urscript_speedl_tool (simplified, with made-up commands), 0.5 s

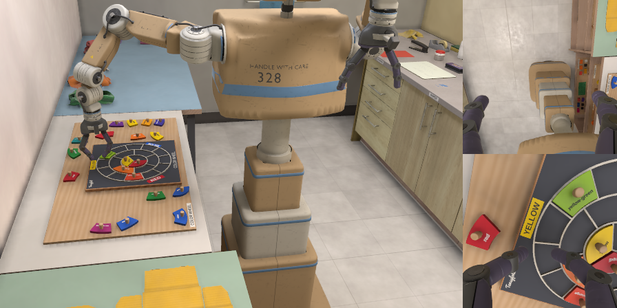R -459 820 1426, 0 100 0, 88 0 48, 28, tips 0 -23 146, 0 22 147. L 352 389 1063, 0 100 0, -99 0 -17, 126, tips 0 75 146, 0 -74 147. Base. Camera 897, 1 49 87, 100 -3 0

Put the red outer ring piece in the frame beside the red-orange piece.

right: speedl(in_tool([-0.002, -0.151, 0.003, 0.00, 0.00, 1.41]), a=5)
right: rq_move(198)
right: set_thumb([0.000, 0.000, 0.000])
right: set_index([0.000, 0.000, 0.000])
left: speedl(in_tool([0.001, 0.000, 0.000, 0.00, 0.00, 0.00]), a=5)
left: rq_move(0)
left: set_thumb([0.000, 0.000, 0.000])
left: set_index([0.000, 0.000, 0.000])
set_base([0.000, 0.000, 0.000])
